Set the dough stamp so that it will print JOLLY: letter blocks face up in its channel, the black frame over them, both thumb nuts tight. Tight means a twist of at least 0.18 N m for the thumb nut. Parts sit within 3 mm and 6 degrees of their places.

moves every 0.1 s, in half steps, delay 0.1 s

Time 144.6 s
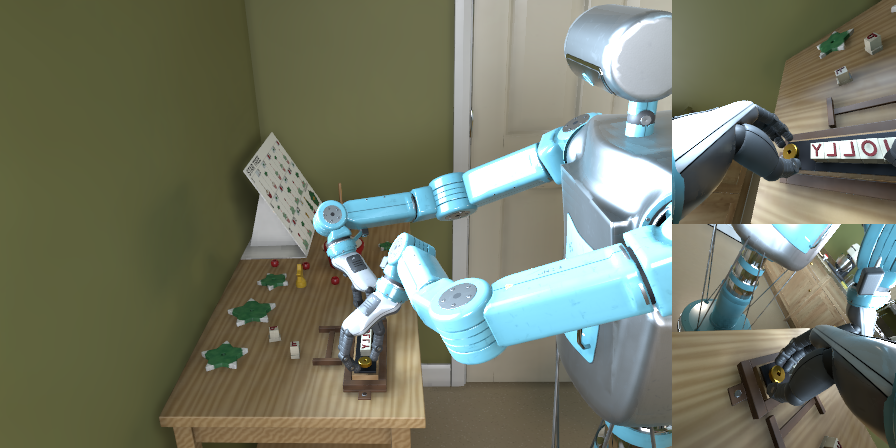C522 R507667529501600499550499414030t515524624i524569626m506569625e559616563 L504667489500600501587500549028t515475624i524432625m506432625e541611430

R500500500502500501500
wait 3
R500502500
hold
R500502500
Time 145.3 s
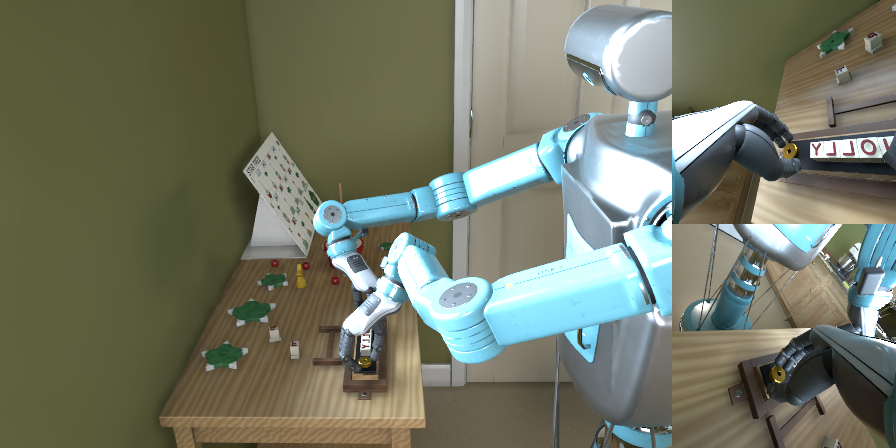C522 R507668529501600500550499414030t515524624i524569626m506569626e559616563 L504667489500600500587500549028t515475624i524432625m506432625e541611430

hold
Rm500500501
hold
Rt500501500i500496499m500499500 Lt500499500i500501500m500502500
Rt500504501i500493500m500494500 Lt500496500i500504500m500505500
R500502500i500494500
R500502500502502501500t500504500i500494500m500495500 Lt500496500i500504500m500505500
Rt500506500i499500500m500499500 Lt500501500i500504500m500505500
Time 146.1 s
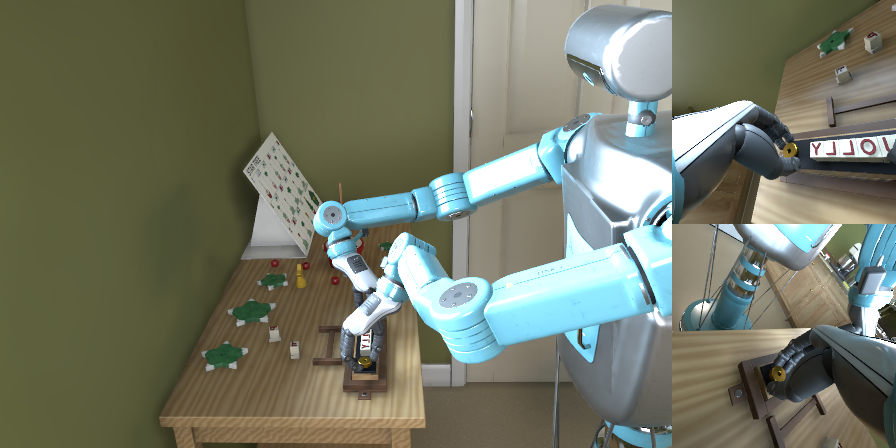C522 R507668529500600500550500413022t515527625i524564626m506564626e560616563 L504667489500600501587500549021t515473624i524436625m506437625e541611430

Rt501504499i499497499m500498499 Li500504500m500505500
R499502502500502500500t501508498i499494498m500496498 L498500499500502500500i500502500m500500499
R499502502500534500500t501512496i499491497m500493497 L499500502500536500500t500494499m500502499
R499502502500578500500 L499500502500578500500t501488497i499502499m500503498
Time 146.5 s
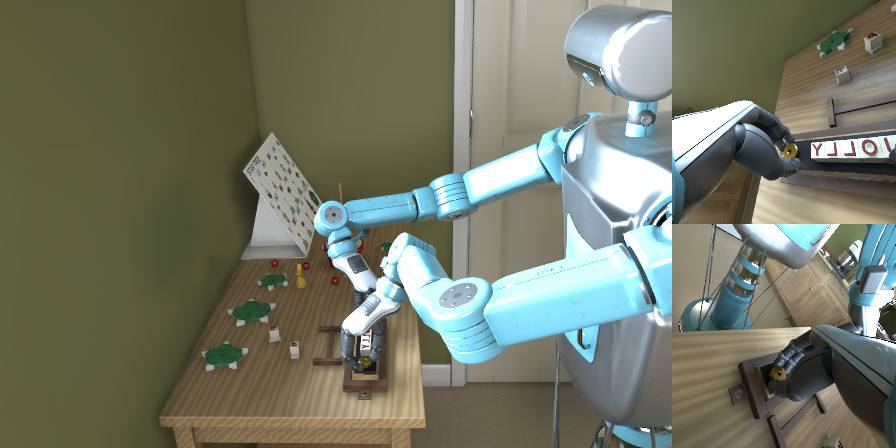C522 R507668529500600501541500409019t515529624i524563626m507563625e562617565 L504667489500600500592500540021t515474624i524438625m506438625e540611427

R500500500500600500500t502512497 L500500500500600500500t501485496i499504498m500506497e478480407
R500502500500606500500t503512497 L501502498500604500500t500487497i499505498
R500502500500608500500 L501500498500606500500i499506498e488470414
R502500501499608502500 L501500498501606498500m500506498
